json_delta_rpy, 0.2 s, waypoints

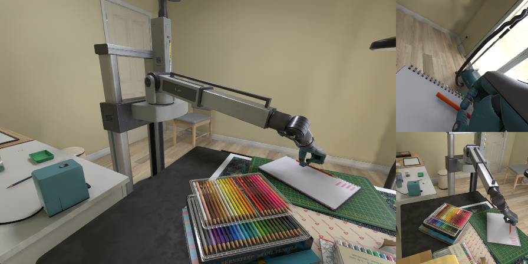R 885 -55 28, 4 4 -100, 65 76 6, 0, tips 17 39 104, 20 54 103, 7 33 78, -8 30 71, -18 31 64. Camera 787 -888 412, -44 84 -32, 88 47 2

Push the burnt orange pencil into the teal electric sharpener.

{"arm": {"position": {"x": 4.7, "y": -8.9, "z": 80.0}, "rotation": {"roll": 0.5, "pitch": 0.1, "yaw": 0.0}, "thumb": {"thumb_x": 1.0, "thumb_y": 12.1, "thumb_z": -6.9}, "index": {"index_x": 2.0, "index_y": -10.1, "index_z": -6.9}, "middle": {"middle_x": 0.0, "middle_y": 0.0, "middle_z": -2.0}, "ring": {"ring_x": 0.2, "ring_y": 0.1, "ring_z": -4.2}, "little": {"little_x": 1.0, "little_y": 0.0, "little_z": -2.0}}}
